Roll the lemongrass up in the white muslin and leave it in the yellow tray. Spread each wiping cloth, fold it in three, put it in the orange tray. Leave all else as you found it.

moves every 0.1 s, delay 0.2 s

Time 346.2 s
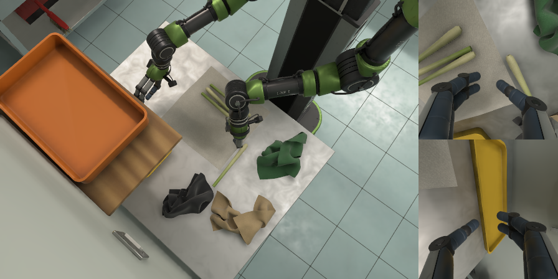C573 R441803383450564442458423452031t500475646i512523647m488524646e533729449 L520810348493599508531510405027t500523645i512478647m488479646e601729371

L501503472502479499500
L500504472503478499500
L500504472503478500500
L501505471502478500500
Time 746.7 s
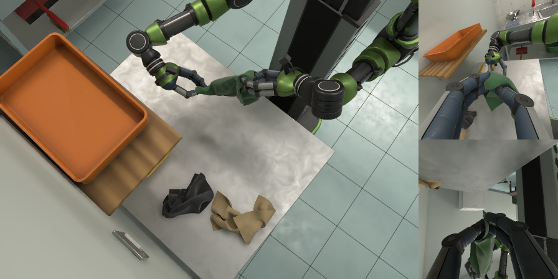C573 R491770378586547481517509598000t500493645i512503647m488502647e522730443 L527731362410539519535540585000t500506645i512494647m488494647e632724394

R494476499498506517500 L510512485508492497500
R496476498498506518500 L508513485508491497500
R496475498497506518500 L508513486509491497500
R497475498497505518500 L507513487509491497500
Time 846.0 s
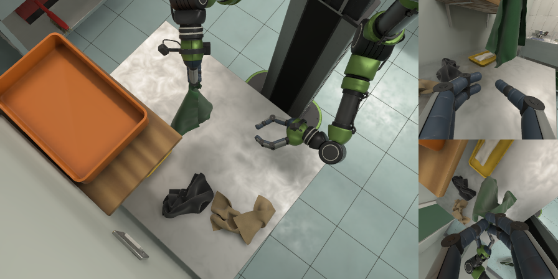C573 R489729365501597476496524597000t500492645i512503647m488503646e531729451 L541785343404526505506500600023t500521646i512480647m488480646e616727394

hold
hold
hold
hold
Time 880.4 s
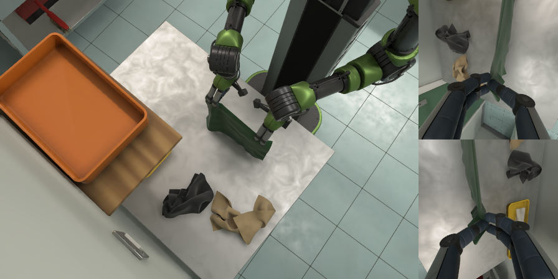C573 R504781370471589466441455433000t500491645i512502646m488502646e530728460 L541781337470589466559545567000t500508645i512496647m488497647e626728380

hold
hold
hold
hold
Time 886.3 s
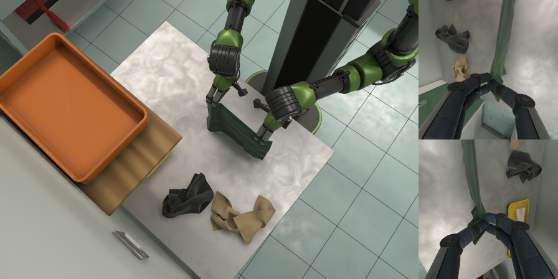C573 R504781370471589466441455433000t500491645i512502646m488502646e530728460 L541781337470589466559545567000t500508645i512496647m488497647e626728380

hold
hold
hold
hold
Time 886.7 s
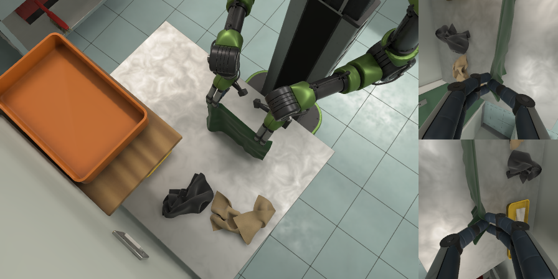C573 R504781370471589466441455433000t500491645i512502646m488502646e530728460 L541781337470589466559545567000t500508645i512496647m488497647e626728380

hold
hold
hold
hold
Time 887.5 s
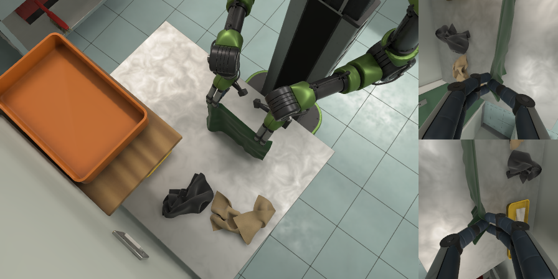C573 R504781370471589466441455433000t500491645i512502646m488502646e530728460 L541781337470589466559545567000t500508645i512496647m488497647e626728380

hold
hold
hold
hold
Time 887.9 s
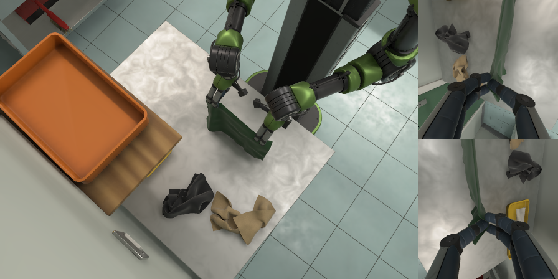C573 R504781370471589466441455433000t500491645i512502646m488502646e530728460 L541781337470589466559545567000t500508645i512496647m488497647e626728380

hold
hold
hold
hold
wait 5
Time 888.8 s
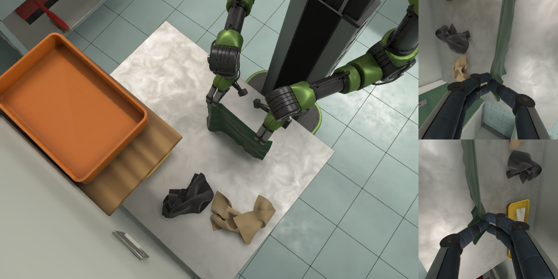C573 R504781370471589466441455433000t500491645i512502646m488502646e530728460 L541781337470589466559545567000t500508645i512496647m488497647e626728380

hold
hold
hold
hold
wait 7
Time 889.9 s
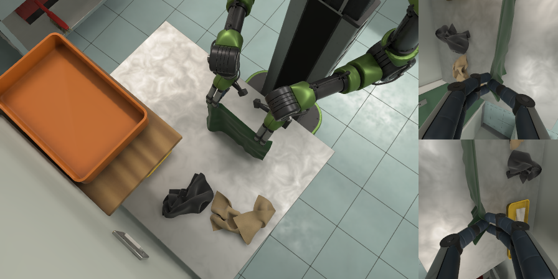C573 R504781370471589466441455433000t500491645i512502646m488502646e530728460 L541781337470589466559545567000t500508645i512496647m488497647e626728380

hold
hold
hold
hold
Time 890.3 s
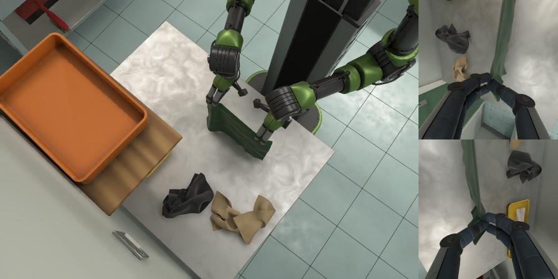C573 R504781370471589466441455433000t500491645i512502646m488502646e530728460 L541781337470589466559545567000t500508645i512496647m488497647e626728380

hold
hold
hold
hold
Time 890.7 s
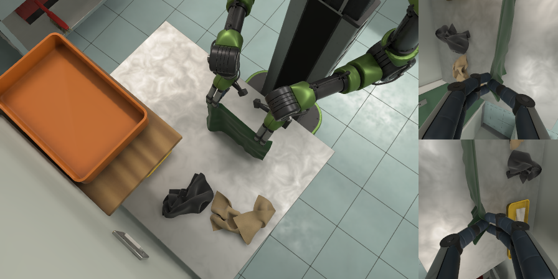C573 R504781370471589466441455433000t500491645i512502646m488502646e530728460 L541781337470589466559545567000t500508645i512496647m488497647e626728380

hold
hold
hold
hold
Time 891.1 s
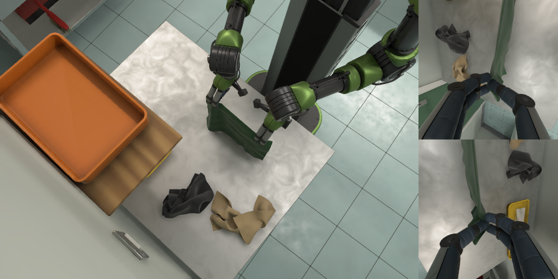C573 R504781370471589466441455433000t500491645i512502646m488502646e530728460 L541781337470589466559545567000t500508645i512496647m488497647e626728380

hold
hold
hold
hold
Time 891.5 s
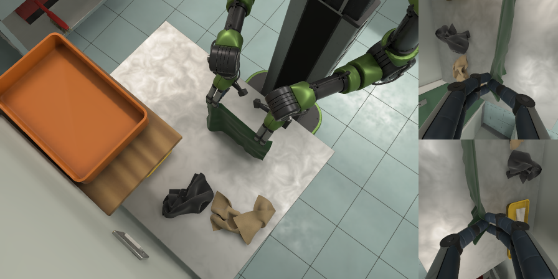C573 R504781370471589466441455433000t500491645i512502646m488502646e530728460 L541781337470589466559545567000t500508645i512496647m488497647e626728380

hold
hold
hold
hold
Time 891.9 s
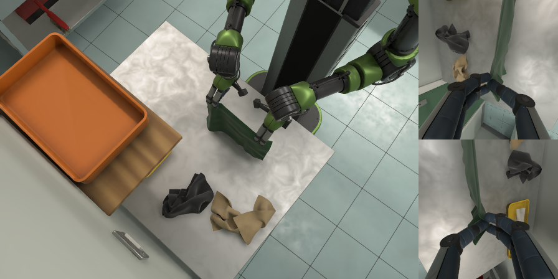C573 R504781370471589466441455433000t500491645i512502646m488502646e530728460 L541781337470589466559545567000t500508645i512496647m488497647e626728380

hold
hold
hold
hold
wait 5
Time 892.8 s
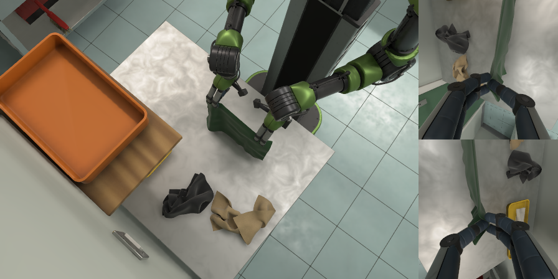C573 R504781370471589466441455433000t500491645i512502646m488502646e530728460 L541781337470589466559545567000t500508645i512496647m488497647e626728380

hold
hold
R500500501500497502500
R500500501501494503500
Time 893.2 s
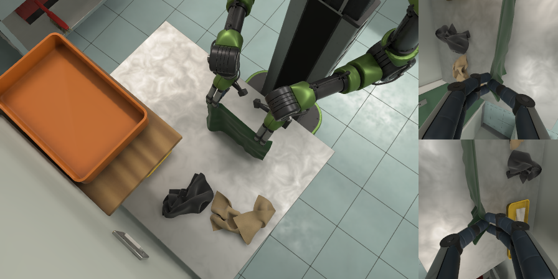C573 R504781370471589466441455433000t500491645i512502646m488502646e530728460 L541781337470589466559545567000t500508645i512496647m488497647e626728380

R500500501502490505500
R501500501503488507500
R501499501504486508500
R501499501504485508500
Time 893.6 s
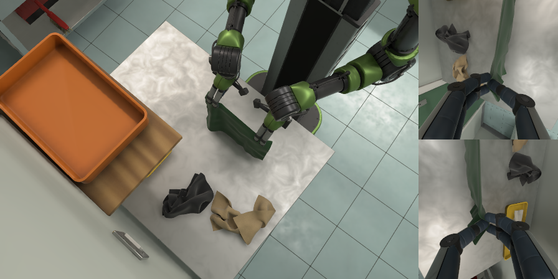C573 R504781370470588465450454427000t500491645i512502646m488502646e529728461 L541781337470589466559545567000t500508645i512496647m488497647e626728380

R501499501504484508500
R500500501504485508500
R500500501503487507500
R500500501503491505500
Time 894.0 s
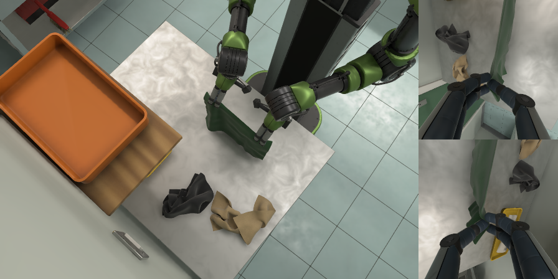C573 R504781369468587463469454417000t500491645i512502646m488502647e528728461 L541781337470589466559545567000t500508645i512496647m488497647e626728380

hold
R500500501501498501500
hold
hold
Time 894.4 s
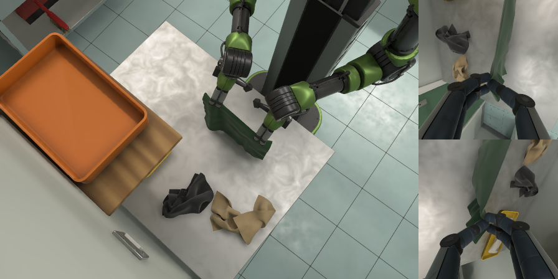C573 R504781369467587463478455414000t500492644i512503646m488502647e528728461 L541781337470589466559545567000t500508645i512496647m488497647e626728380

hold
hold
hold
hold
hold
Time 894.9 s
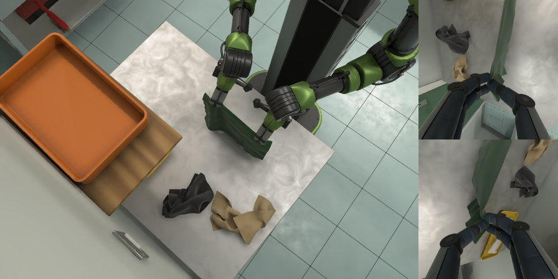C573 R504781369467587463478455414000t500492644i512503646m488502647e528728461 L541781337470589466559545567000t500508645i512496647m488497647e626728380

hold
hold
hold
hold
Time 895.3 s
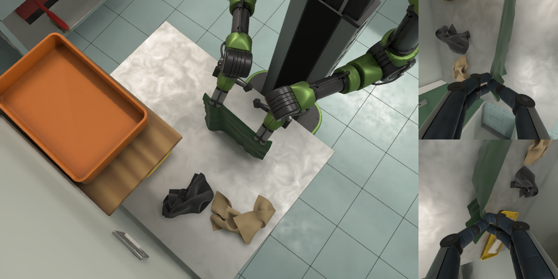C573 R504781369467587463478455414000t500492644i512503646m488502647e528728461 L541781337470589466559545567000t500508645i512496647m488497647e626728380

hold
hold
hold
hold
hold
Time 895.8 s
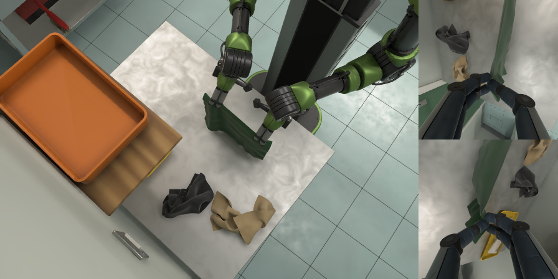C573 R504781369467587463478455414000t500492644i512503646m488502647e528728461 L541781337470589466559545567000t500508645i512496647m488497647e626728380

hold
hold
hold
R498501498 L499502497499500500500
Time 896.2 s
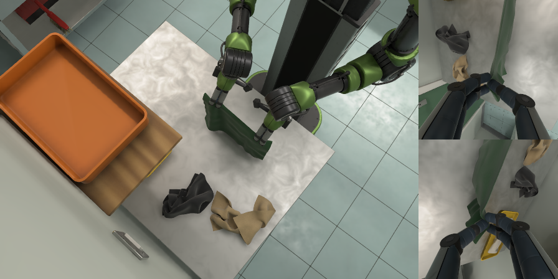C573 R504781369467587463478455414000t500492644i512503646m488502647e528728461 L541781337470589466559545567000t500508645i512496647m488497647e626728380

R495503495500501499500 L496504493498500501500
R490507490500502499500 L492508489
R487511486500503498500 L489511485498500502500
R485515483 L487514483
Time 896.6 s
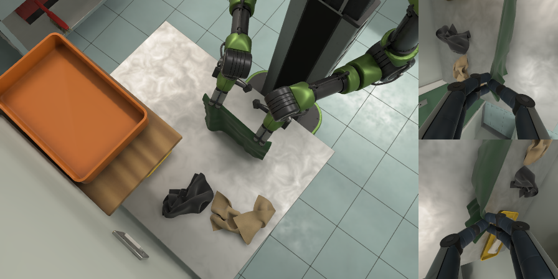C573 R503782368468587463477455414000t500492644i512503646m488502647e528729458 L540782336469589465559546566000t500508645i512496647m488497647e624728379

R484517482 L485516481
R484518482501501499500 L485518481
R484519483 L485519481500500499500
R484519483 L486519482
